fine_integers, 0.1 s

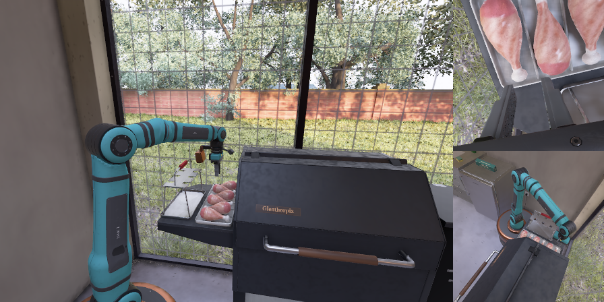R 533 393 957, 1 -1 -100, -43 -90 0, 31. Base. Camera 303 -665 1380, 25 93 -26, 97 -26 1
53344,39318,95684,30575,-6922,226,3081,0,0,0

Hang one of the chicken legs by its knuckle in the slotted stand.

53150,41382,92325,30635,-6581,140,3081,-17,22,-2
